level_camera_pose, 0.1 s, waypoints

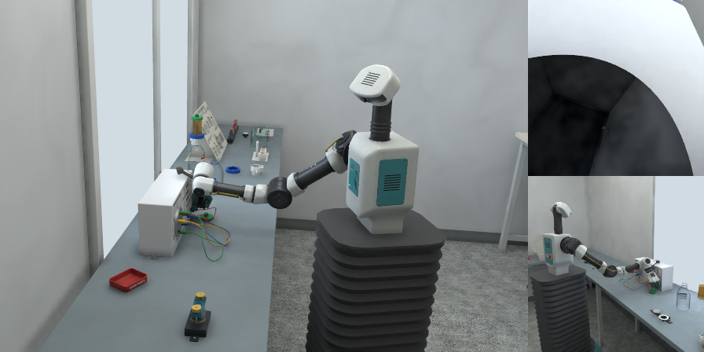R -247 865 2058, -27 95 -12, 19 17 97, 0, tips 17 36 105, 19 56 107, 7 45 63, -10 44 55, -22 42 51. Base. Camera 896, 2 32 95, 100 -5 0
R438716765473595488519517597000t500500500i500500500m500500500r500500500l500500500 B500500500

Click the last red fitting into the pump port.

R439716765472595488519518597000t507527481i507475479m500500499r500500499l500500499
